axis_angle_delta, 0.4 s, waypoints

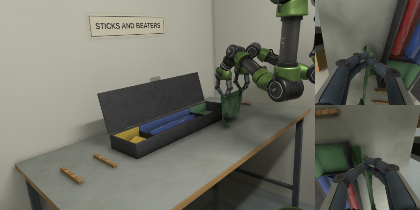R 456 -110 996, 0 0 -100, -100 0 0, 0, tips 0 -7 144, 12 5 146, -12 4 146. L 449 95 997, 0 0 -100, 100 6 0, 0, tips 0 6 145, 12 -6 147, -12 -4 146. Base. Camera -291 1261 1295, 72 -65 -24, -68 -72 -8

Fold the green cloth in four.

right position: 1.7 0.1 3.7; rotation: 0.06 -0.01 -1.00 0.8; thumb: 0.0 2.7 -1.7; index: 0.0 -2.2 -1.2; middle: 0.0 -2.0 -1.2
left position: 1.9 0.1 3.6; rotation: -0.03 0.12 -0.99 0.6; thumb: 0.0 -2.9 -1.9; index: 0.0 2.3 -1.2; middle: 0.0 2.2 -1.2
base: 0.0 0.0 0.0
